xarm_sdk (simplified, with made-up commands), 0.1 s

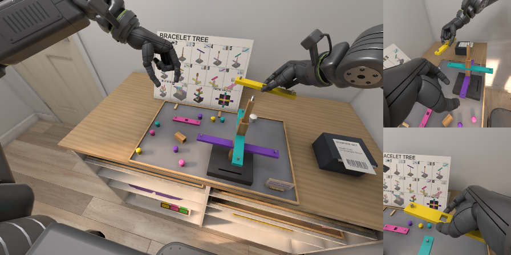R 540 -80 257, 7 63 -78, 99 -15 -4, 10, tips 13 23 105, 13 55 105, 6 37 53, -8 36 47, -19 35 43. L 434 161 298, -38 -32 -87, -64 77 0, 19, tips 13 -17 105, 13 -62 105, 6 -37 62, -8 -33 55, -18 -33 50. Base. Camera 130 21 493, 65 17 -74, 26 -97 0
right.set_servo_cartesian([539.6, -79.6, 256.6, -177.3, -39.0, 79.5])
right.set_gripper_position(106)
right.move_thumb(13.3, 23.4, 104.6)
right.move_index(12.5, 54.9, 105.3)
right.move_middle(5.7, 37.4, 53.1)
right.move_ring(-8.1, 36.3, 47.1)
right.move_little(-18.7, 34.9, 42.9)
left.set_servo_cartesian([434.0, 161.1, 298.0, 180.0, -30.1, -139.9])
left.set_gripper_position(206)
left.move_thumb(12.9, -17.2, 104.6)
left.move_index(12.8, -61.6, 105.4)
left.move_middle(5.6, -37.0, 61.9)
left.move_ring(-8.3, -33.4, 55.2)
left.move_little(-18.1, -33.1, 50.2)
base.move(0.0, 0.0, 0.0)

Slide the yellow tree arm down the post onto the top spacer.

right.set_servo_cartesian([494.1, -61.8, 291.8, -178.7, -37.8, 83.9])
right.set_gripper_position(0)
right.move_thumb(14.4, 36.2, 101.2)
right.move_index(14.5, 42.8, 101.5)
right.move_middle(5.6, 37.4, 53.5)
right.move_ring(-8.2, 36.3, 47.5)
right.move_little(-18.6, 34.9, 42.4)
left.set_servo_cartesian([433.9, 161.4, 298.0, 180.0, -30.1, -139.8])
left.set_gripper_position(209)
left.move_thumb(13.0, -17.1, 104.6)
left.move_index(12.8, -61.2, 105.4)
left.move_middle(5.5, -37.0, 62.0)
left.move_little(-17.9, -33.1, 50.3)
base.move(-0.1, -0.2, 0.0)
